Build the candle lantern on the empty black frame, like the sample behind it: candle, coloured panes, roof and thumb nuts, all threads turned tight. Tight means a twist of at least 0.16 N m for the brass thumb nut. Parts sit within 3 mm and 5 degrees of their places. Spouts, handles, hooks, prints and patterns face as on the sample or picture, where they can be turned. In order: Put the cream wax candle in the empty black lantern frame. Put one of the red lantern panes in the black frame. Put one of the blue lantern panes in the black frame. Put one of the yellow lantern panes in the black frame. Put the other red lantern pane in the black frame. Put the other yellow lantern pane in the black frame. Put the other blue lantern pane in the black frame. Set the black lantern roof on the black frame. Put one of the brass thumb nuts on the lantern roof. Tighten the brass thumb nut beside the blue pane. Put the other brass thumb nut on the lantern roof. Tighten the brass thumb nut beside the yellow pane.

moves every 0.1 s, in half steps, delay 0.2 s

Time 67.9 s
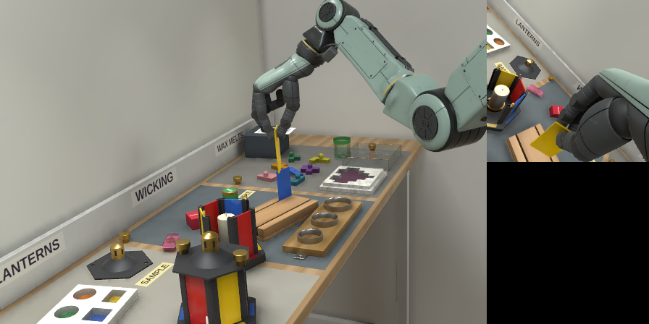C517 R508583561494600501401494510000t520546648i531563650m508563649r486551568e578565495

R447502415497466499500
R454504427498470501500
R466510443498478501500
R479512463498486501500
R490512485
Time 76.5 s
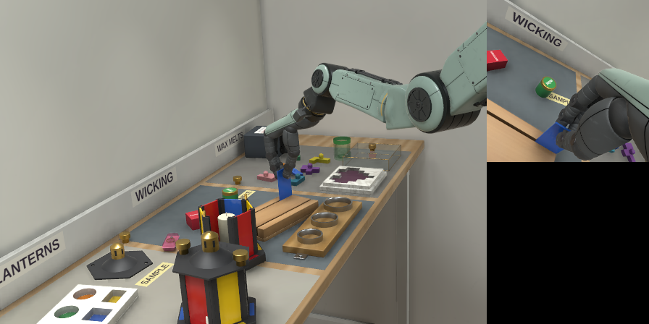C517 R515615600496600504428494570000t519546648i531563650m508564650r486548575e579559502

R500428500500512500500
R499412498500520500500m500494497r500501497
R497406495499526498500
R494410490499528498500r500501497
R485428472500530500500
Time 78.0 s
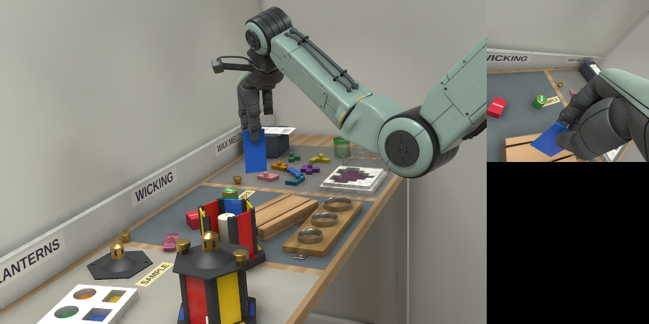C517 R496583560498600507491493599000t519546648i530563650m508564650r486552567e560569475

R452500405499530498500
R455500406499530498500
R455502410499528498500
R464508428497522499500
R475512449497516499500
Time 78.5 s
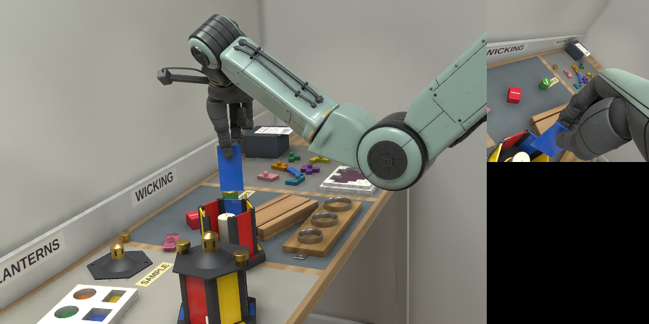C517 R484583534501600507520493598000t519546648i530563650m508564650r486552567e548567463

R487514473
R494512490499502498500t501515495m500493496
hold
R500502500
hold
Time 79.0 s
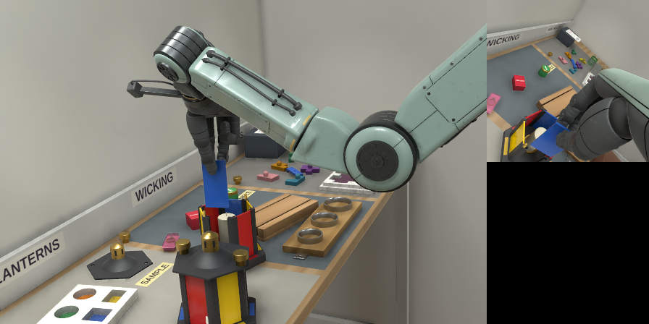C517 R479586524502600506530493595000t519546648i530563650m509563649r486552567e545565459

hold
R502504499
R502508499501500502500
R501514497504500502500
R500518496
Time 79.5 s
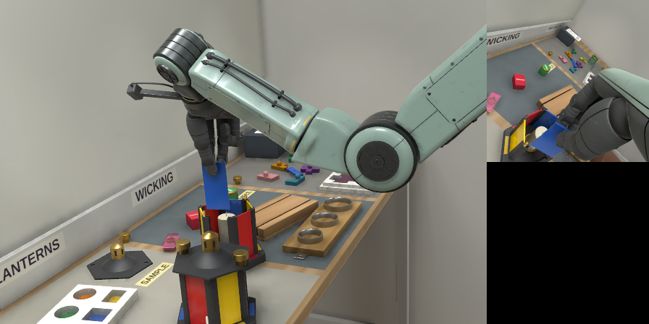C517 R479587524501600507530493595000t519546648i530563650m509563649r486552567e546566459

R499518498503500501500
R500518500
R500528500
R500538500
R500548500
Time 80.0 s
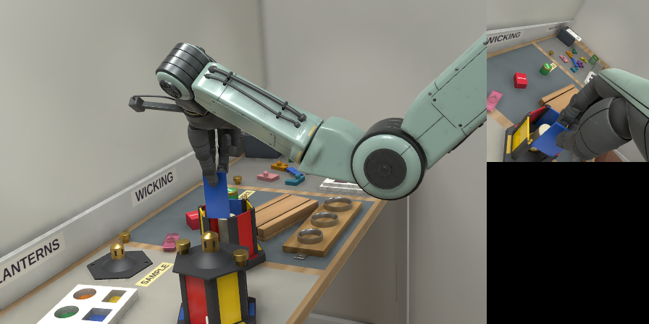C517 R479593524501600508530492595000t519546648i530563650m509563649r486552567e548568458

R500556500
R500560500
R502558499
R502548499
R500536500
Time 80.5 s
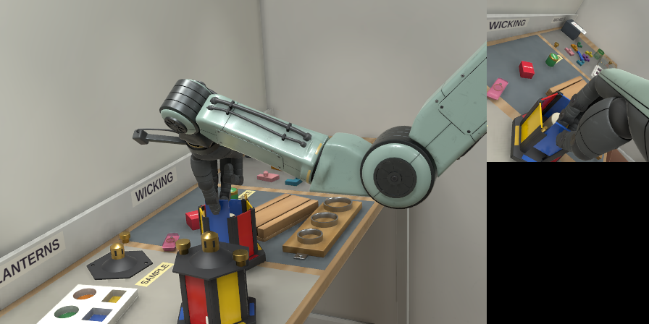C517 R479608524501600508530492595000t519546648i530563650m509563649r486552567e551572456

R500522500
R500510500
hold
hold
hold
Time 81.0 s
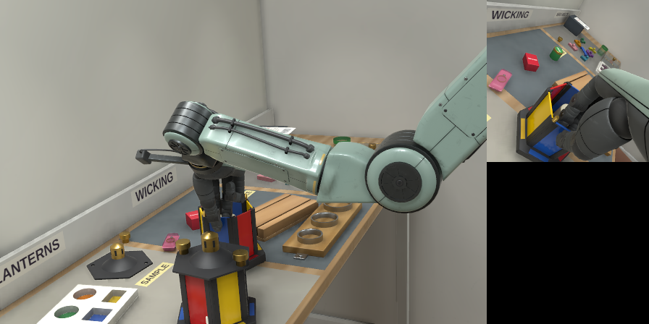C517 R479614524501600508530492595000t519546648i530563650m509563649r486552567e552572456

Rt500508498i500496499m499497499
R500502500t500499500i500499500m500499500
Ri500501500m500501500
hold
Rt500500499i500502500m500501500
Rt500499500m500501500
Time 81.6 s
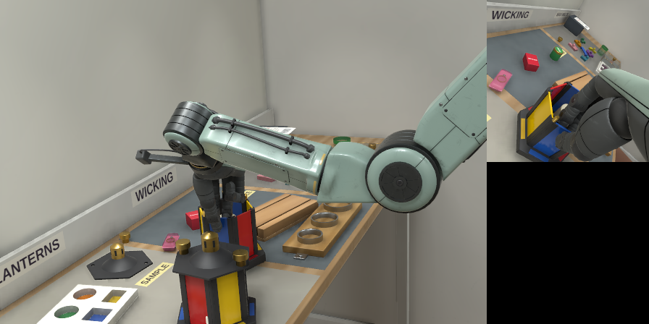C517 R479614524501600508530492595001t519544649i531564650m509565650r486552567e552572456

R502494499t500495500i499505500m500506500r500500501
R502486499t500492500i500509500m500509500r500498505
R500474500t500495500r500499506
R500462500t500501500i501502500m499501500r500499506
R500452500t501500500i500502500m499501500r500499506
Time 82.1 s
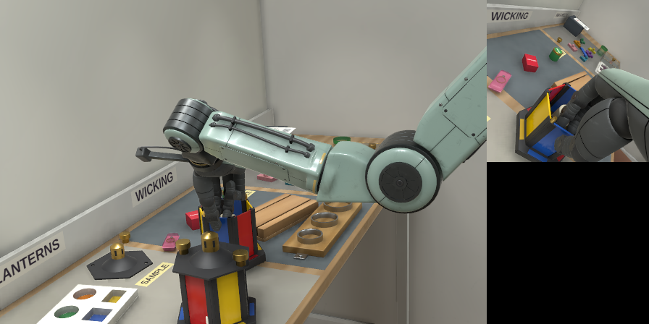C517 R479611524501600508530492595016t519538648i531572650m509573650r486551571e552572456

R500446500t500496500i500505499m500505500r500498505
R498454501t500491500i500509499m500509500r500498504
R500470500t500489500i500511500m500511500r500499503
R500486500t500490500i500510500m500509500
Rt500494500
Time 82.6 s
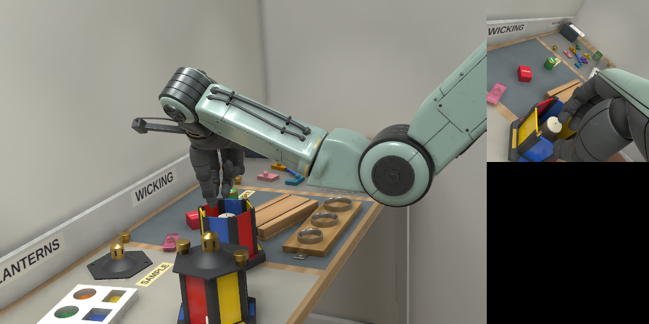C517 R479599524501600508530492595031t519531649i531581650m508581650r487548579e549570457

hold
hold
hold
B506500500
B516500500
B526500500
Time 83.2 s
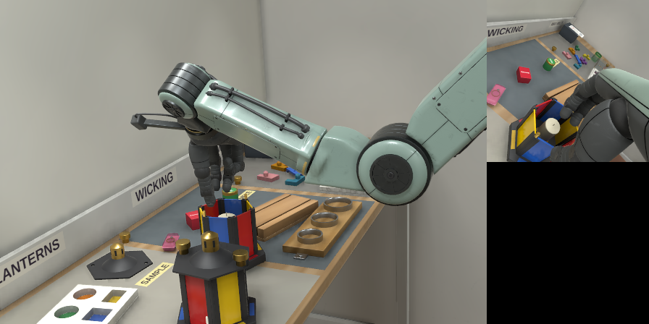C517 R479598524501600508530492595043t519525649i531587650m508587650r487548580e549570458

R497506507500500500500 B535500501
B544500501
B551500501
B554500501
B556500501
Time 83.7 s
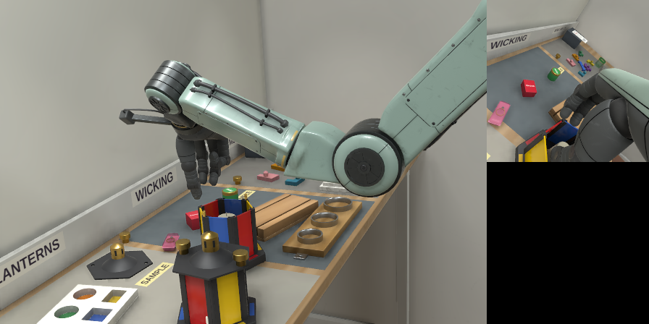C517 R469598540501600509531491595043t519525649i531587650m508587650r487548580e537570475

B556500500
B554500500
B549500500
B542500500
B534500499
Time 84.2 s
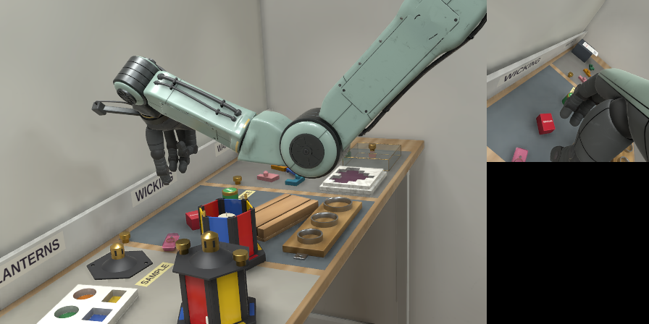C517 R451599565501600509530491595043t519525649i531587650m508587650r487548580e520570500

B525500499
B514500500
hold
hold
hold
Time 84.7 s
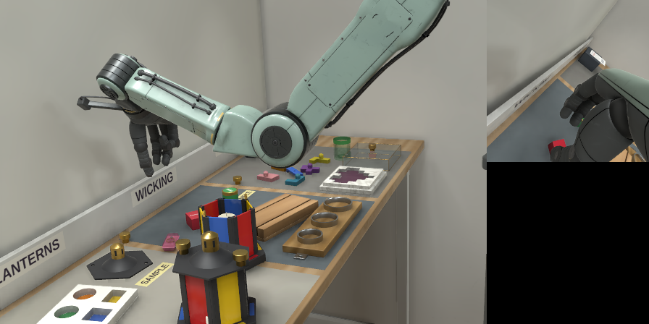C517 R443599577501600508530492595043t519525649i531587650m508587650r487548580e513570509

hold
hold
hold
hold
hold
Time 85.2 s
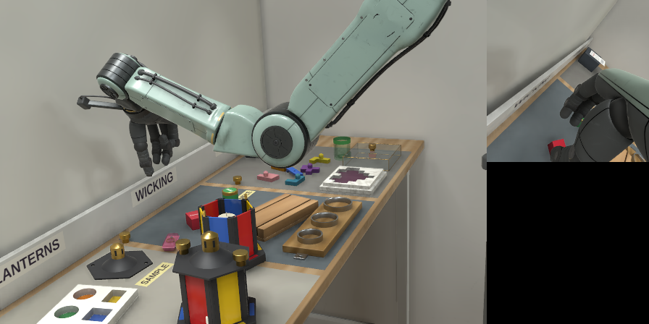C517 R443599577501600509530491595043t519525649i531587650m508587650r487548580e513570509

R494500487500498500500
R486502474498494501500
R477504453496490500500
R470504434496488500500
R464504421496486500500
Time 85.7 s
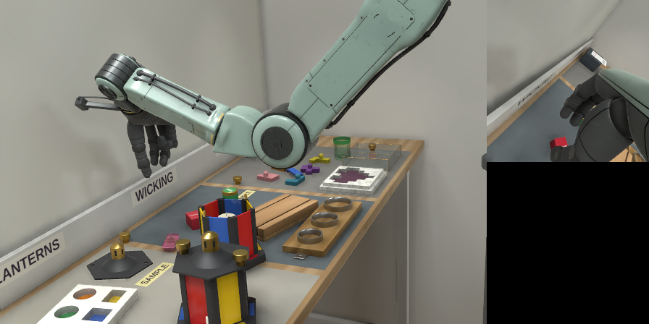C517 R441599572500600508528492596043t519525649i531587650m508587650r487548580e513571506

R460504419494484499500
R459504420494484499500
R461506420493486500500
R467512429494488502500
R472522440496488500500
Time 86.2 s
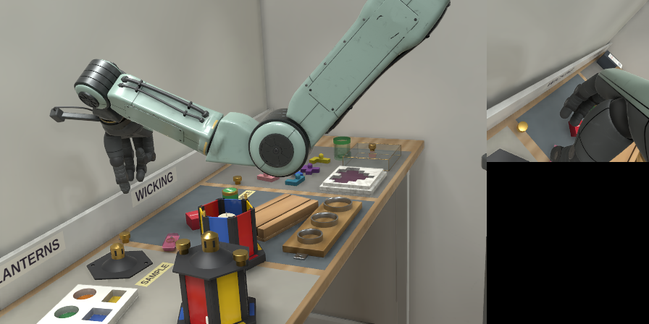C517 R431600550500600503514497599043t519525649i531587650m508587650r487548580e510571497

R483542461497492499500
R491560482497496499500
R497568495
R500564500
R500550500
